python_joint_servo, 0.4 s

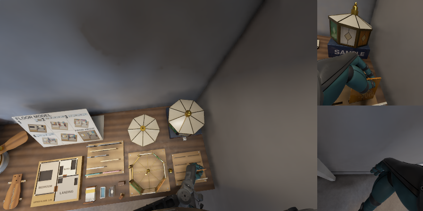R joints -36 -2 -10 36 114 21 16, -157 -222 627, 22 31 -93, -50 -78 -38, 96, tips 15 -12 123, 21 106 124, 4 106 125, -13 107 122. L joints -12 -1 -78 68 105 34 -35, 106 -253 869, -4 -75 -66, -100 -1 7, 0, tips 16 -40 123, 22 -53 125, 3 -52 125, -13 -51 122. Torso joints 682. Base. Head -7 69. Camera 216 -7 1740, 36 -4 -93, -12 -99 0
right.servo_j([-0.629, -0.033, -0.171, 0.622, 1.996, 0.372, 0.281])
right.gripper.move(0.096)
right.move_thumb(0.015, -0.012, 0.123)
right.move_index(0.021, 0.106, 0.124)
right.move_middle(0.004, 0.106, 0.125)
right.move_ring(-0.013, 0.107, 0.122)
left.servo_j([-0.214, -0.014, -1.362, 1.195, 1.838, 0.593, -0.610])
left.gripper.move(0.000)
left.move_thumb(0.016, -0.040, 0.123)
left.move_index(0.022, -0.053, 0.125)
left.move_middle(0.003, -0.052, 0.125)
left.move_ring(-0.013, -0.051, 0.122)
torso.move(0.682)
base.move(0.000, 0.000, 0.000)
head.move(-0.118, 1.200)

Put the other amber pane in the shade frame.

right.servo_j([-0.626, -0.034, -0.172, 0.616, 1.991, 0.371, 0.287])
left.servo_j([-0.294, 0.097, -1.374, 1.585, 2.007, 0.733, -0.961])
left.move_thumb(0.020, -0.073, 0.105)
left.move_index(0.019, -0.033, 0.115)
left.move_middle(0.005, -0.044, 0.119)
left.move_ring(-0.012, -0.046, 0.119)
